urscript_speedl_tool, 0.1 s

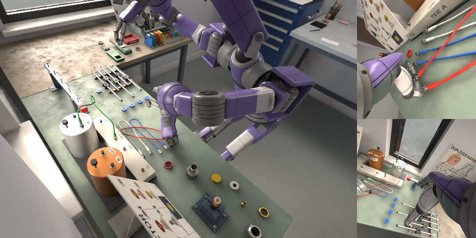R -147 405 817, 8 99 -11, -82 0 -58, 96, tips 15 -12 123, 21 106 124, 4 106 125, -13 107 122. L 54 722 533, 41 91 -3, 6 0 100, 12, tips 17 -28 107, 17 -66 107, 7 -44 74, -10 -40 66. Base. Camera 720, 8 73 68, 99 -11 0

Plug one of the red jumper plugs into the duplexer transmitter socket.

speedl(in_tool([0.000, 0.000, 0.000, 0.00, 0.00, 0.00]), a=5) # right
rq_move(0) # right
set_thumb([0.000, 0.000, 0.000]) # right
set_index([0.000, 0.000, 0.000]) # right
set_middle([0.000, 0.000, 0.000]) # right
set_ring([0.000, 0.000, 0.000]) # right
speedl(in_tool([0.012, 0.002, -0.004, 0.00, 0.00, 0.00]), a=5) # left
rq_move(221) # left
set_thumb([0.000, 0.000, 0.000]) # left
set_index([0.000, 0.000, 0.000]) # left
set_middle([0.000, 0.000, 0.000]) # left
set_ring([0.000, 0.000, 0.000]) # left
set_base([0.000, 0.000, 0.00])
